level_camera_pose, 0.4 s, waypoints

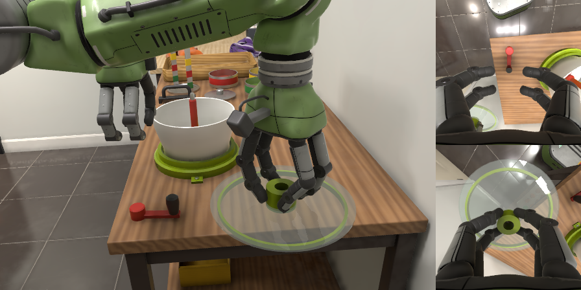R 69 275 415, 0 100 0, -74 0 67, 16, tips 19 -15 146, 18 16 146, -18 18 146, -18 -17 146. L -147 244 552, 0 100 0, 5 0 100, 41, tips 19 29 131, 18 -28 131, -18 -29 131, -18 28 131. Base. Camera 410, -2 44 90, 100 5 0
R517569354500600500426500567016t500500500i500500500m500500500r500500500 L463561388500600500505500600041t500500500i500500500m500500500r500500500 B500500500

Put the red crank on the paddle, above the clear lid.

R517569354500600500426500567001t499514494i502481492m502483493r502515494 L463602389500600500503500600041
